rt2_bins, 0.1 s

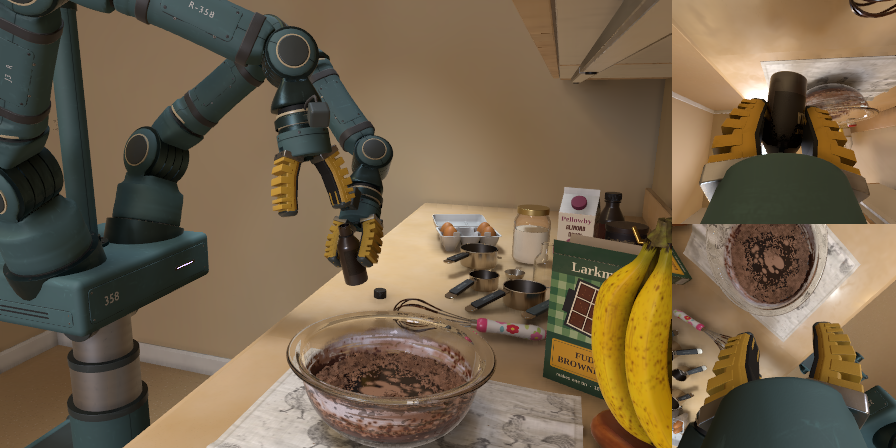R 598 -172 264, 23 -13 -97, -65 -76 -5, 57. L 587 3 140, 2 -64 -77, 98 -14 15, 36. Camera 894 -854 408, -35 91 -22, 93 36 0

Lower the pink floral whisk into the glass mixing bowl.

0 138 141 119 125 125 140 92 117 139 120 123 135 123 177
